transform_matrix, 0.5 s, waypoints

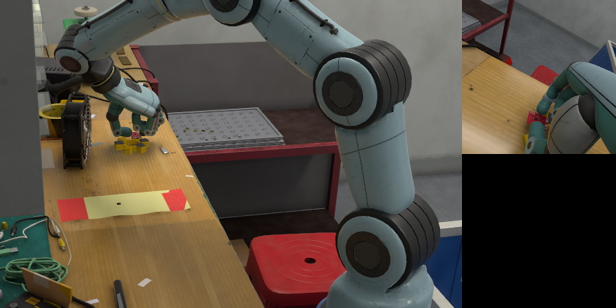R 542 -615 15, 0 -18 -98, -100 -2 0, 6, tips 21 37 127, 21 70 130, 7 53 80, -12 49 72, -25 48 64. Camera 783 917 690, -26 -87 -42, -96 27 5
matrix: 0.016 -1.000 -0.002 0.542 -0.983 -0.015 -0.184 -0.615 0.184 0.005 -0.983 0.015; gripper: 0.006; thumb: 0.021 0.037 0.127; index: 0.021 0.070 0.130; middle: 0.007 0.053 0.080; ring: -0.012 0.049 0.072; little: -0.025 0.048 0.064

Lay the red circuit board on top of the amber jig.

matrix: 0.012 -1.000 0.001 0.542 -0.982 -0.012 -0.190 -0.616 0.190 0.001 -0.982 0.012; thumb: 0.021 0.037 0.128; index: 0.021 0.069 0.130; middle: 0.007 0.053 0.079; ring: -0.012 0.049 0.071; little: -0.025 0.048 0.063
